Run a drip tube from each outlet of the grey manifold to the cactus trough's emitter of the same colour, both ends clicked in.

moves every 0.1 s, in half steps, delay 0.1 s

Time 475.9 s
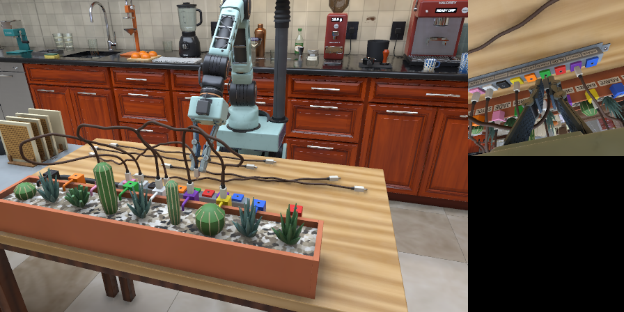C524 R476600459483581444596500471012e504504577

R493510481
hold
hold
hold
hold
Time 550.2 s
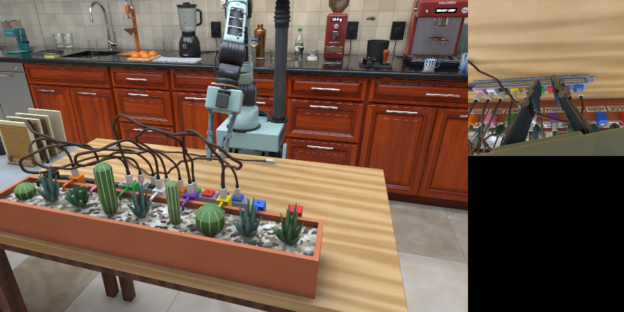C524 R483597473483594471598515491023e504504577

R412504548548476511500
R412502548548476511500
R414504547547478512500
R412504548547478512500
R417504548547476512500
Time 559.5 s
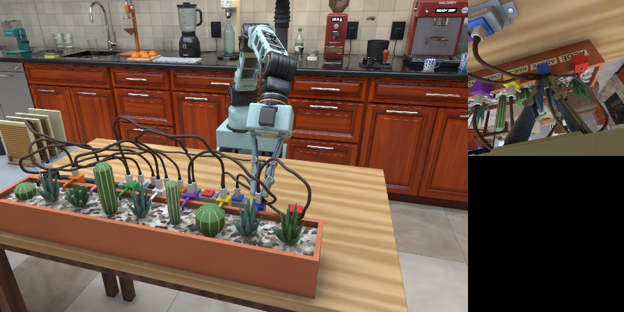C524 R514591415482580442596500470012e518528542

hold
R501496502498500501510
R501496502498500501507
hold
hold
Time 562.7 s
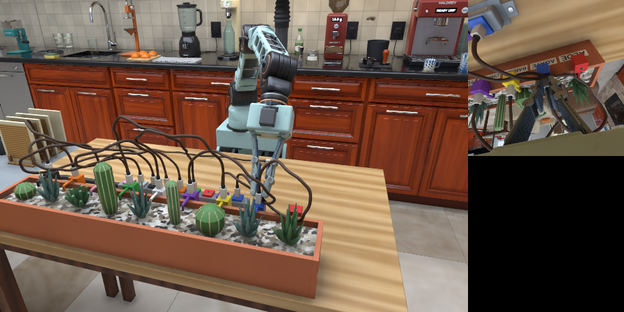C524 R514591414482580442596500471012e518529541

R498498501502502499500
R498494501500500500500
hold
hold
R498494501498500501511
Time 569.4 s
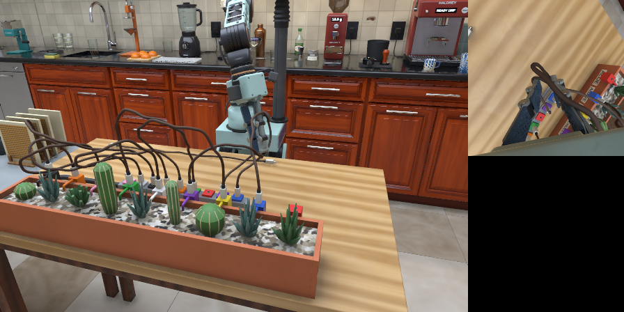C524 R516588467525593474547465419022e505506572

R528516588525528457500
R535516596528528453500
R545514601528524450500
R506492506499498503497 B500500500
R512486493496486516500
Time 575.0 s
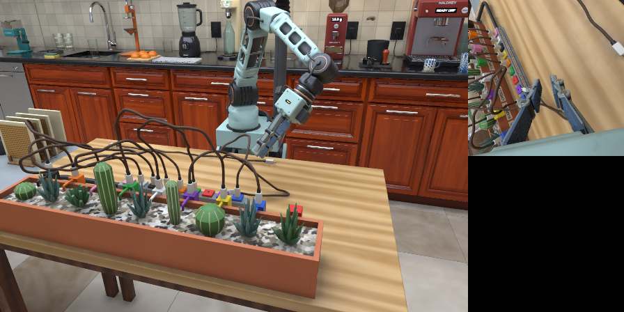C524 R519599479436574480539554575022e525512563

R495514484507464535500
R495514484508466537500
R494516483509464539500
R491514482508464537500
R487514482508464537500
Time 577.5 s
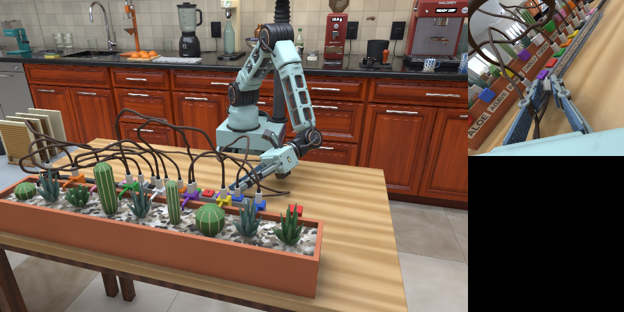C524 R503614455424523439450539577022e535528546

hold
R500500500500500500478
hold
hold
hold
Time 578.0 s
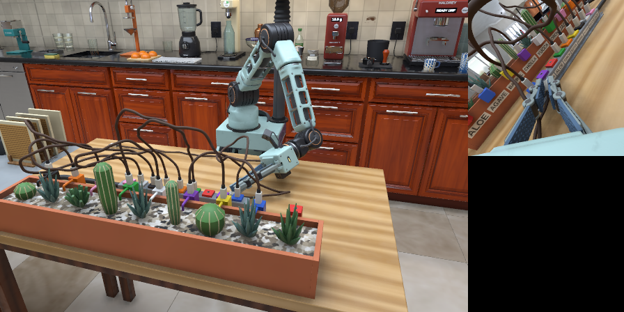C524 R503614455424523439450539577004e535528546

hold
hold
hold
hold
hold
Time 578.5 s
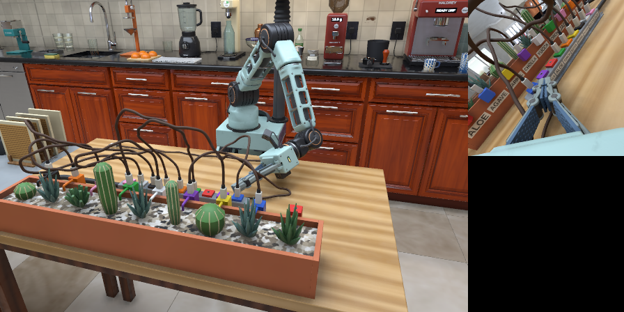C524 R503614455424523439450539577000e535528546

hold
hold
R503498505517488501530
R505496509536476502500
R504494514543472502500
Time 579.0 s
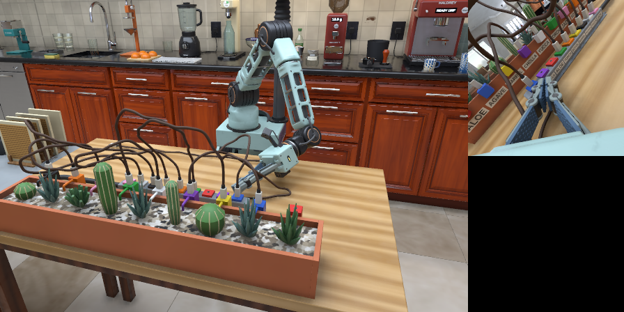C524 R504614456429530436443529577011e532523550

R504498511544474504500
R502502508544474504500
R500506504540474501500
R499504503526484501500
hold
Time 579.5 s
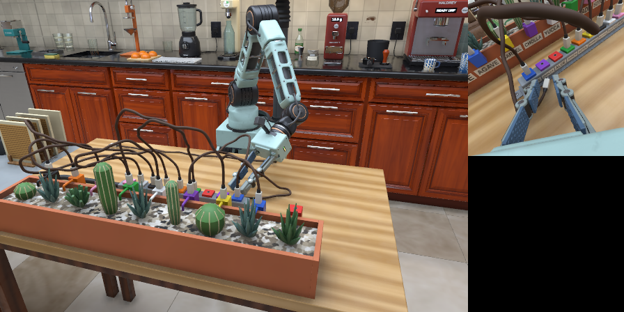C524 R504614458442551436426501567030e523514559

hold
hold
R489510497500500500514
R482520494
R481526492
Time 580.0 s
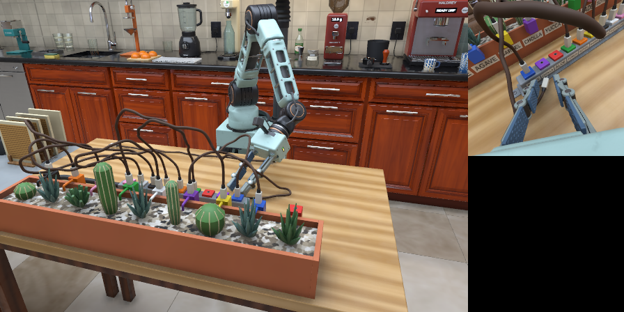C524 R502616457442551436426500567043e523515558

R490522495
R495514496
hold
hold
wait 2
R500502500502500499460
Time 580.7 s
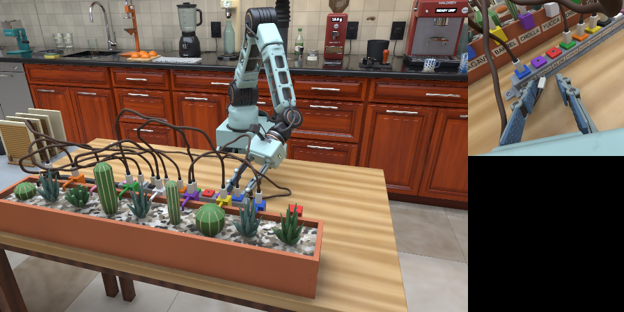C524 R501619456442551436426500567044e523517555

R500502500502500499460
R500502500500500500460
R498502501500500500466
R500500500
hold
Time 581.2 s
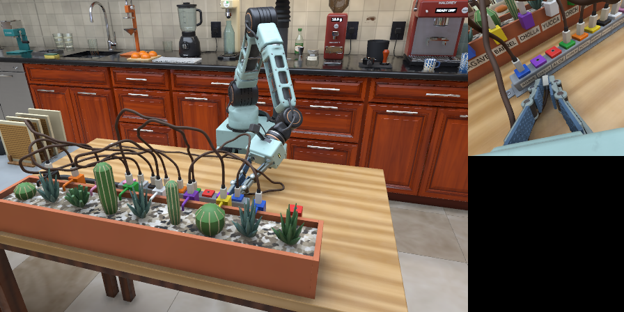C524 R501619457443552436426500567013e523516556

hold
hold
hold
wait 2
Re522502505
Re538502510
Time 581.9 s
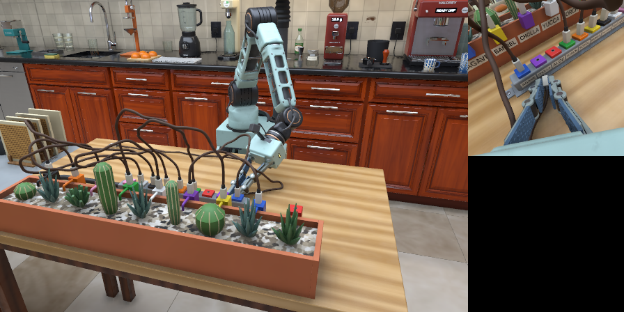C524 R501619457443552437426500567012e523516556

Re541502510
Re541504510
Re541506510
R503498501e538504512
R516490518e523492523
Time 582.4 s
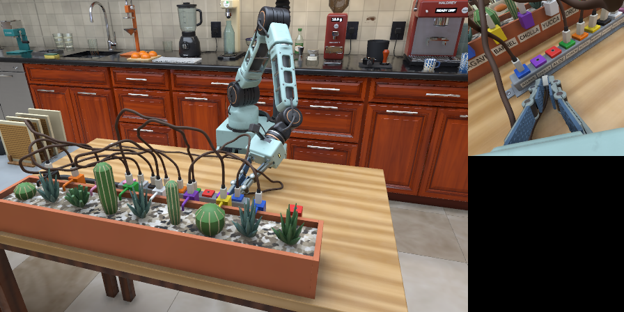C524 R501619457443552437426500567012e535517560

R530480542
R535470565498504497500
R534468573495512491500
R523474558489522481500
R512486532483532473500
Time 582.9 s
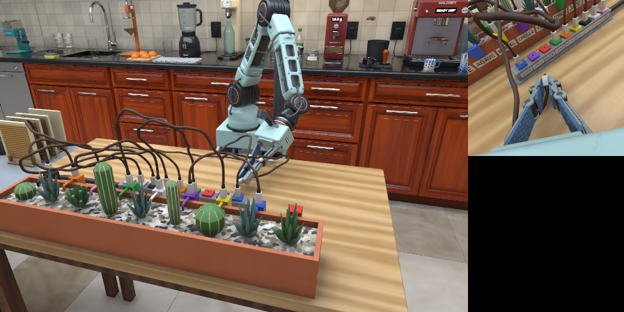C524 R509612472442553438432509573012e534510572

R505492520482536466500
R504490519482536466500
R504488519480536467500
R506488517480536467500
R504486519480538467500
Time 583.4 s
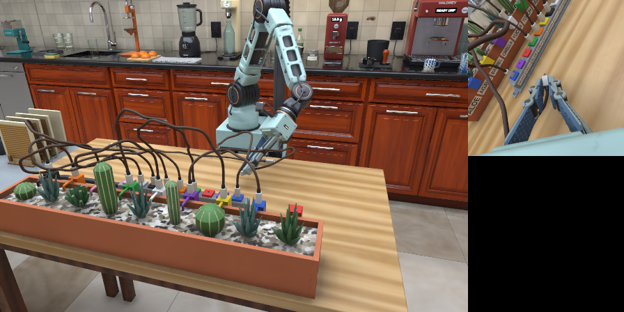C524 R510610477440561448463537585012e532508575

R501486518482536466500
R501486518480536467500
R501486518480536467500
R501486518480536467500
R499484517482536466500
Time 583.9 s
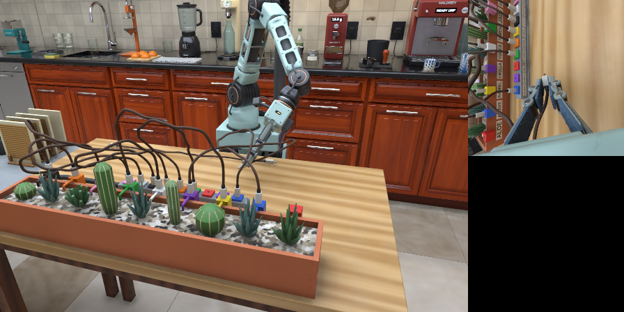C524 R511605482446572456512558580012e526504581

R499484517482536466500
R500484516480536467500
R499486517480536467500
R499486517480536467500
R499484517480536467500
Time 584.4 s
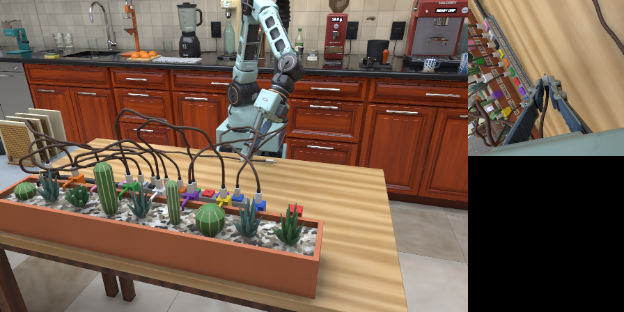C524 R511601486455579460552560561012e521502586

R499482517480536467500
R497484518482536466500
R497484518482534466500
R497484518480536467500
R497484518480536467500
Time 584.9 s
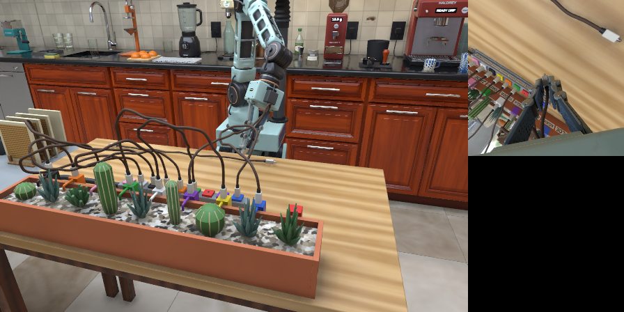C524 R510596491468585458587544523012e512499598

R499484517483534468500
R499482517482536466500
R497484518480536467500
R497484518480536467500
R497480523481534469500
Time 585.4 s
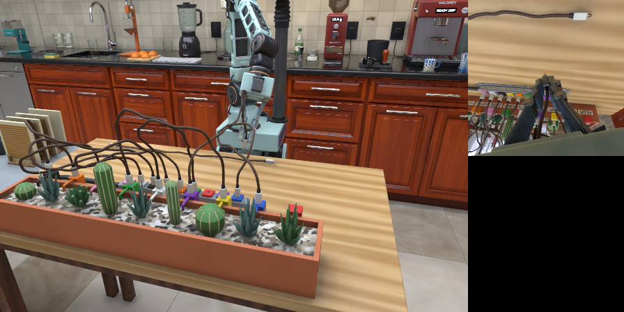C524 R509592496479585452598518489012e506499607

R497474525483532473500
R498470527490520483500e470508546
R500474523
R499484514
hold
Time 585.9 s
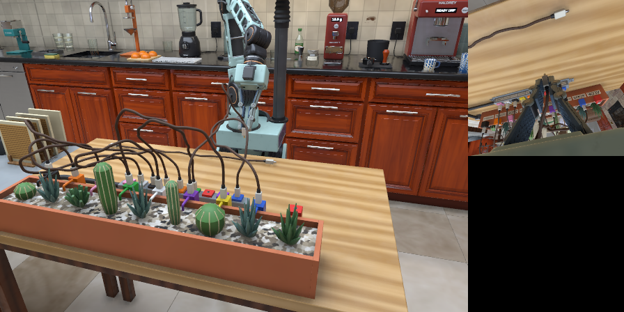C524 R509585502484584447596499470012e499500620

R500500500
hold
R498502497
R492508475
R488516449
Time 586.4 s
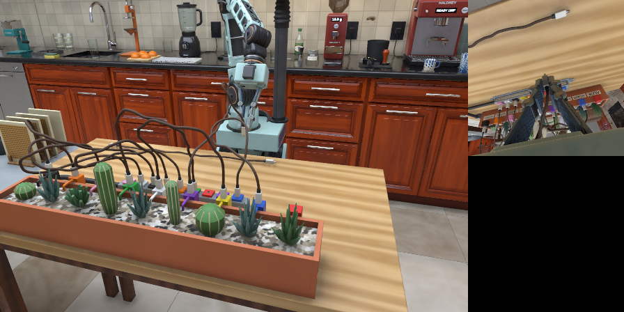C524 R508585502484584448596500471012e498500620

R482524424
R475530408
R472532400
R471532401
R473528413
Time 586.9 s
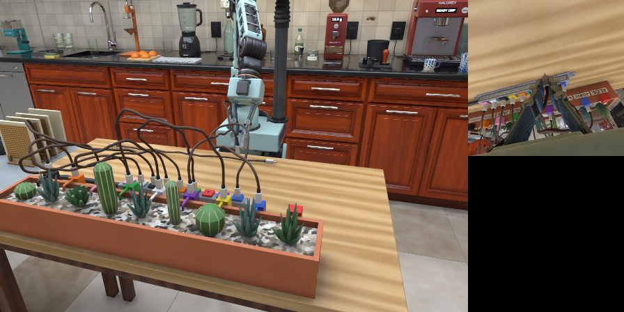C524 R502594476484584449595500470012e512500593

R476524426
R484516447
R488512461
R495506480
hold
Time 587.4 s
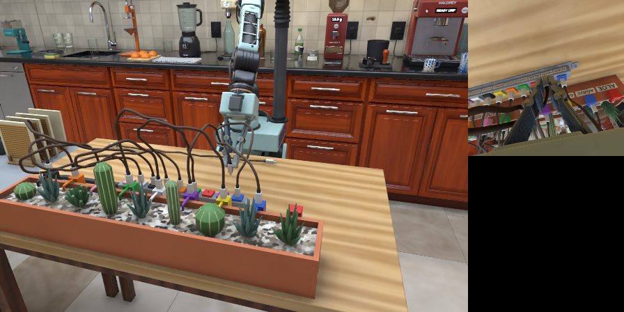C524 R498598463484584448595500470012e516503580

R500498500
hold
R500500500502500499500
hold
hold
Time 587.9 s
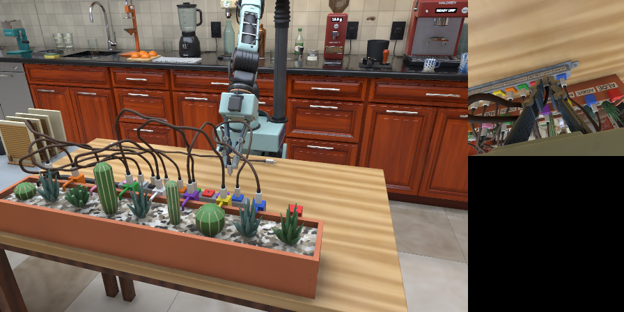C524 R498598463484584448595500470012e516504579

hold
hold
hold
R495504480
R487508459
R480512444502498499500
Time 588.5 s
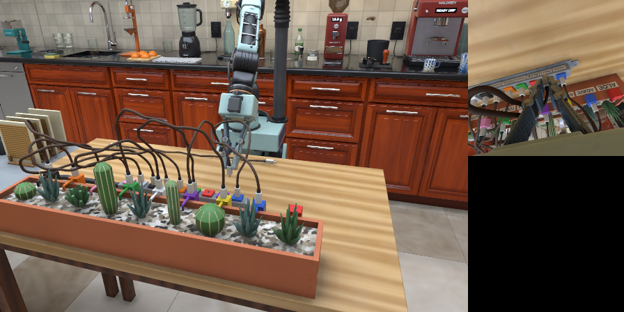C524 R497598460484584448595500470012e516504578

R479510442
R484510451
R490508464
R496502481
R497500495
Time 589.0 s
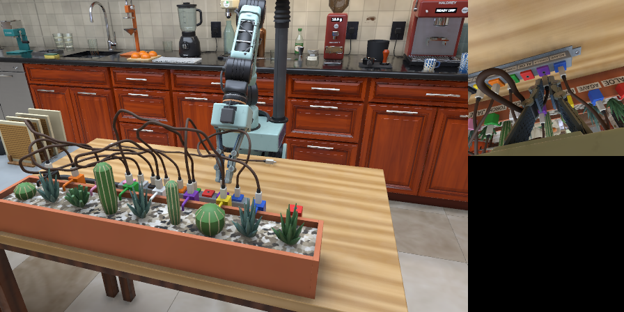C524 R493601447485584449596499471012e516510564

hold
hold
R499506498501500502500
R499510498
R499512498
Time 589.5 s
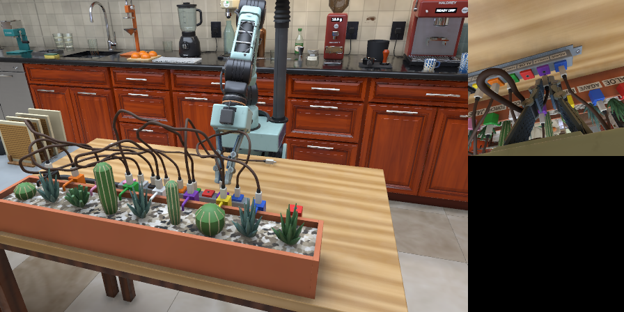C524 R493602447484584448596500471012e516510564

R498512501
R498510501
hold
R500506500
hold
R500508500
R499518503
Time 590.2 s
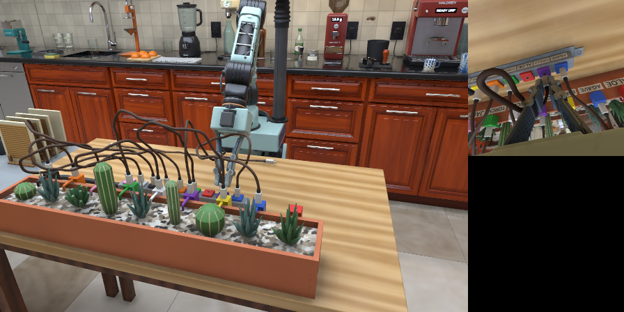C524 R493603447484584448596500471012e516510564

R500528504503500501500
R500544504507500500500
R499558503512500500500
R499566503
R499560503512502497500
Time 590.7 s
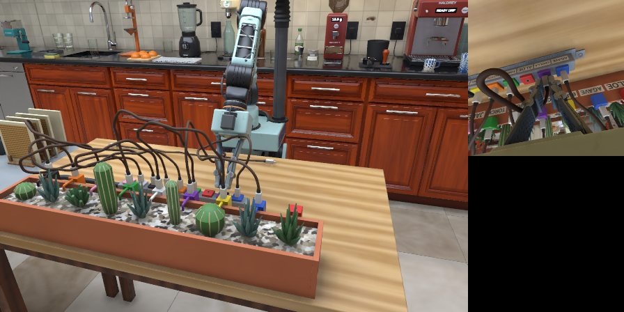C524 R493605447484583447596501471012e517511562

R499558503
R499554503
R498538501509500499500
R498520501504500500500
R498508501503500498500
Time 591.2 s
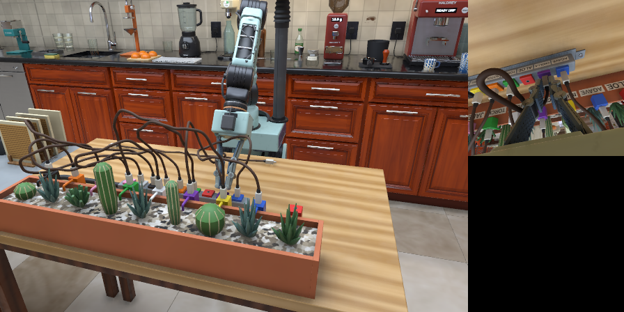C524 R493605447483583447596501471012e517511563

R499498498502500499500
R499496498
hold
hold
R500496500500502500511
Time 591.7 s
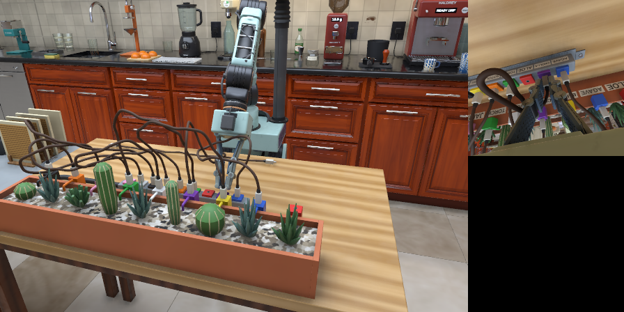C524 R493605447484584448596501471012e516511563

hold
R500500500500500500500
hold
hold
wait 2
R506496522
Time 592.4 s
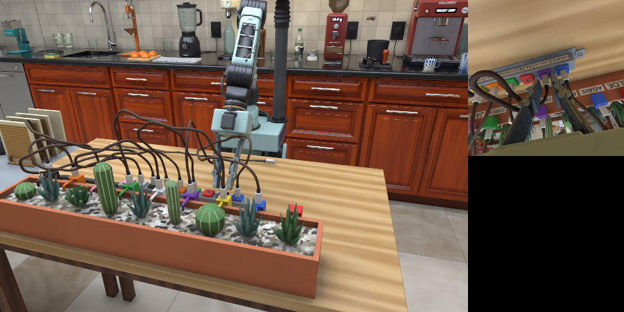C524 R493605447483583447596501471023e517511564

R516492546
R527484568
R534482580
R541480592
R546480599
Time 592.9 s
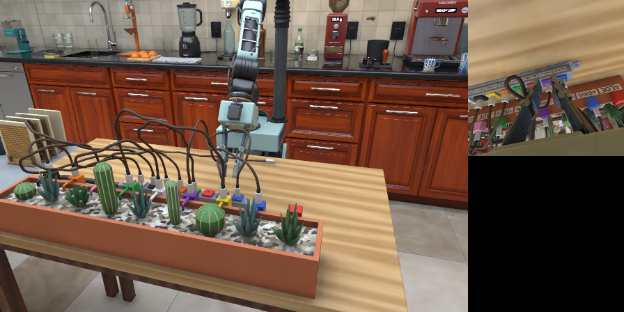C524 R499601463484583447596500471023e517503582

R543480591
R539482579
R530488561
R522490545
R512494523
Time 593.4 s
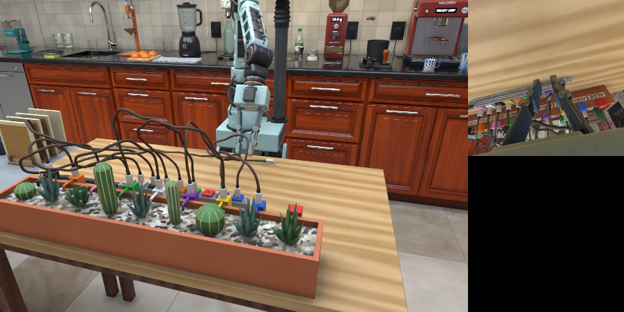C524 R508597483484583447596500471023e510499599

hold
hold
R500500500
R502500503
R511504522503506493500
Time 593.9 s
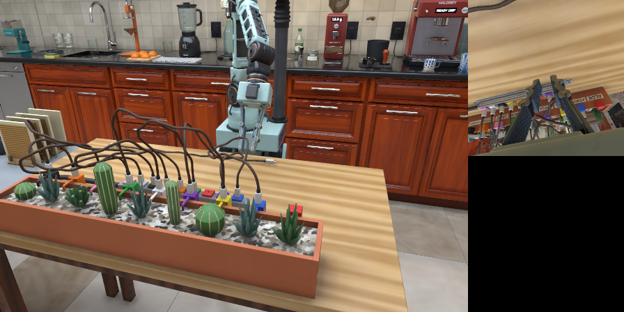C524 R510596487484584447596501471023e509499602

R518506541506512487500
R515504540512520477500
R512502528517528466500
R510502520521530462500
R509502518520530460500
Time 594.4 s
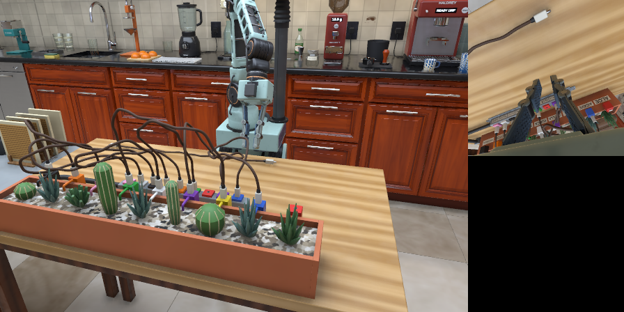C524 R513597494491590457589488457023e506499604

R507502519518532461500
R507504519518532461500
R507506519518532461500
R507504519518530461500
R508506521521532462500
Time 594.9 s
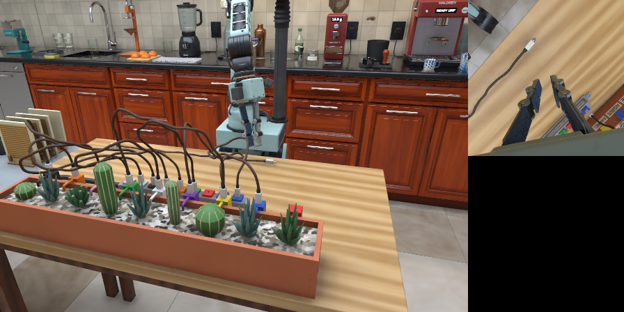C524 R515598500515595473564470429023e508499600

R507508519519532463500
R509508518518530461500
R508508521520532460500
R508510521519532463500e511504468
R507512519519532463500e511506468
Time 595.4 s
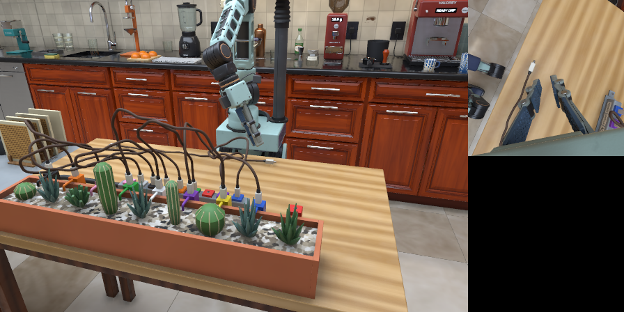C524 R517600506545588483524470408023e510500592

R510514520518530461500e506508464
R507514519518532461500e502510461
R509514518519530463500
R510518517519530463500
R511524514519532463500
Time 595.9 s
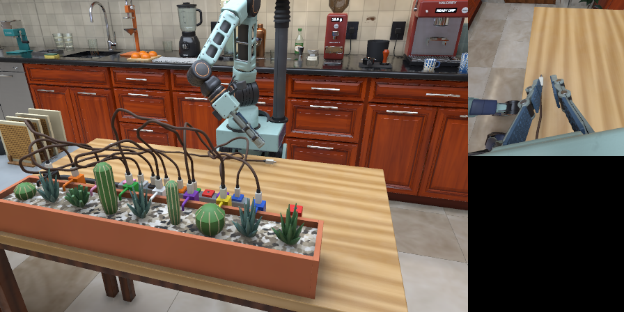C524 R519603510567572481490483402023e511502584

R515530514516528465500
R517534509510516478500
R515534502505506492500
R511522498
hold
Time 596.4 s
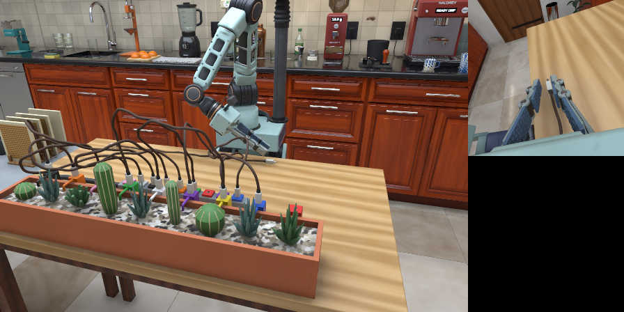C524 R523612513578557474469500405023e512507570

hold
hold
R507514496500498500500
R512530493500496500500
R510532494500494500500
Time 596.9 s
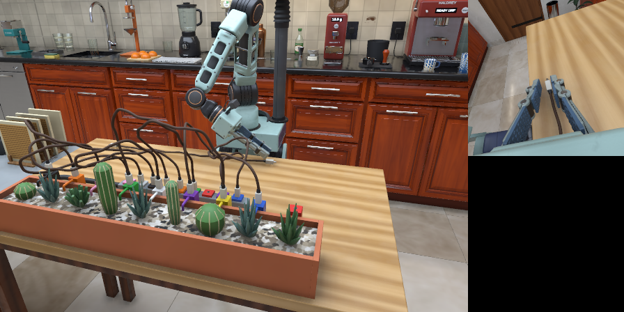C524 R524615513578557476470500405023e512507569

R502524496
R499514498
R500506500
hold
hold
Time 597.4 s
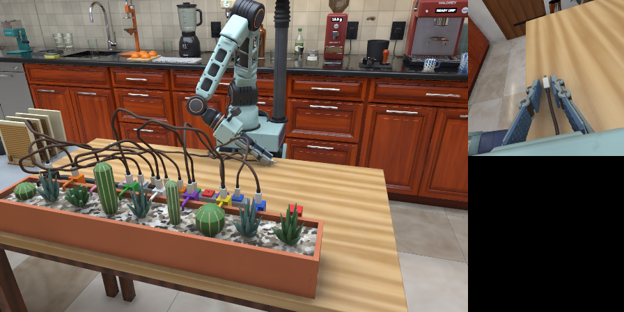C524 R525619512579557477472500404023e513511563

R500502500501500502490
R500502500501500502490
R500502500500500500490
R501502502500500500483
hold
hold
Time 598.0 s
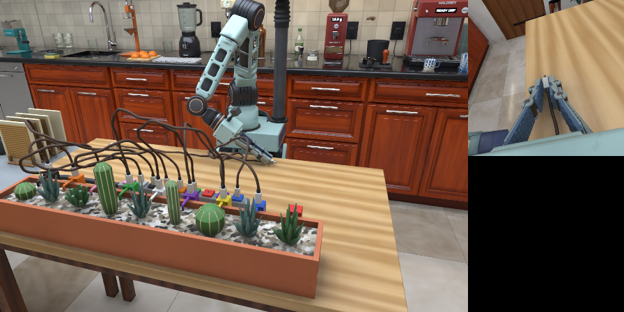C524 R525619512579557477472500404012e513511563

R500500500
hold
hold
hold
R505472490500498500500
R511442479498496504500
